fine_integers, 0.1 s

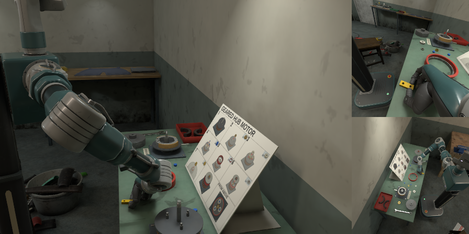R 250 -301 -5, -39 20 -90, 46 89 0, 3, tips 19 33 106, 19 59 107, 6 43 68, -10 40 60, -21 40 54. Base. Camera -41 -1104 585, 47 82 -32, 87 -50 1
24988,-30146,-466,-6461,-26221,-1495,253,1887,3348,10575,1892,5861,10704,635,4342,6772,-962,4017,5967,-2071,3987,5376,0,0,0

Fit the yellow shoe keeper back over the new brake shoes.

24897,-30182,269,-6445,-26210,-1454,0,1782,3741,10433,1950,5383,10568,635,4342,6472,-962,4117,5667,-2058,3974,5258,-6,-6,0
